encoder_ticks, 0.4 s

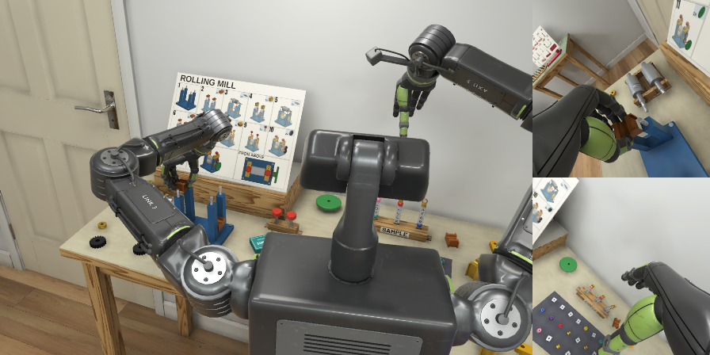R joints 140 29 -100 86 -78 88 -124, 480 -106 400, 0 0 -100, 100 0 0, 96, tips 15 -12 123, 21 106 124, 4 106 125, -13 107 122, -28 104 102. L joints 114 54 -110 89 67 -104 107, 517 431 160, -1 3 -100, -18 -98 -3, 22, tips 15 -30 124, 21 -66 125, 4 -67 125, -12 -61 122, -28 -64 109. Torso joints 367. Base. Camera -523 53 821, 85 12 -51, 15 -99 2
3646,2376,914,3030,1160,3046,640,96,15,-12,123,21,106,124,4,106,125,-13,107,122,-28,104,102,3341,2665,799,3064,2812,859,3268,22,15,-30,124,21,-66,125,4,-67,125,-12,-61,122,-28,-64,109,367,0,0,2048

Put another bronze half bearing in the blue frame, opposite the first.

3646,2376,914,3031,1160,3046,640,96,15,-12,123,21,106,124,4,106,125,-13,107,122,-28,104,102,3329,2668,798,3069,2807,868,3278,7,16,-49,118,21,-54,121,4,-59,123,-12,-61,122,-28,-64,109,367,0,0,2048
